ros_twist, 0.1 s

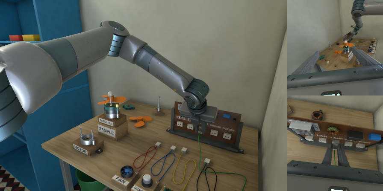R 562 -672 71, 50 -23 -83, -42 -91 0, 18. L 619 52 310, 25 -95 -20, -97 -25 -3, 128. Base. Camera -121 -515 463, 94 13 -33, 13 -99 -1

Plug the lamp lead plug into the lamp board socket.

right_twist: {linear: {x: -0.002, y: 0.004, z: 0.002}, angular: {x: 0.00, y: 0.00, z: 0.00}}
right_gripper: {position: 0.029}
left_twist: {linear: {x: 0.000, y: 0.000, z: 0.000}, angular: {x: 0.00, y: 0.00, z: 0.00}}
left_gripper: {position: 0.128}
cmd_vel: {linear: {x: 0.000, y: 0.000}, angular: {z: 0.00}}
